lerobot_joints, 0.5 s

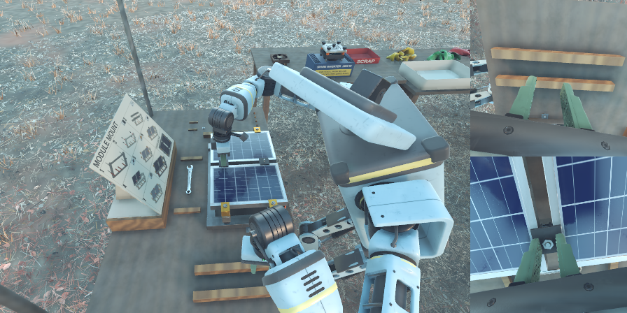R joints 127 28 -98 94 97 -86 -128, 530 -119 928, 0 0 -100, -23 97 0, 21. L joints 99 73 -50 132 99 -108 -31, 365 331 989, 1 0 -100, 100 1 1, 34. Torso joints 384. Base. Camera 405 607 1643, 8 -72 -69, -99 -10 0
{"right_j1.pos": 126.8, "right_j2.pos": 28.2, "right_j3.pos": -97.6, "right_j4.pos": 93.8, "right_j5.pos": 96.9, "right_j6.pos": -86.0, "right_j7.pos": -128.3, "right_grip.pos": 19, "left_j1.pos": 98.7, "left_j2.pos": 73.0, "left_j3.pos": -50.4, "left_j4.pos": 132.1, "left_j5.pos": 99.2, "left_j6.pos": -108.4, "left_j7.pos": -31.1, "left_grip.pos": 31, "t1.pos": 384.1, "forward.pos": 0.0, "left.pos": 0.0, "turn_left.pos": 0.0}

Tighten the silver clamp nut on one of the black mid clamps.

{"right_j1.pos": 127.9, "right_j2.pos": 28.1, "right_j3.pos": -99.3, "right_j4.pos": 93.6, "right_j5.pos": 97.9, "right_j6.pos": -84.8, "right_j7.pos": -98.5, "right_grip.pos": 6, "left_j1.pos": 98.6, "left_j2.pos": 73.1, "left_j3.pos": -50.5, "left_j4.pos": 132.1, "left_j5.pos": 99.1, "left_j6.pos": -108.3, "left_j7.pos": -31.2, "left_grip.pos": 31, "t1.pos": 384.7, "forward.pos": 0.1, "left.pos": -0.2, "turn_left.pos": 0.0}
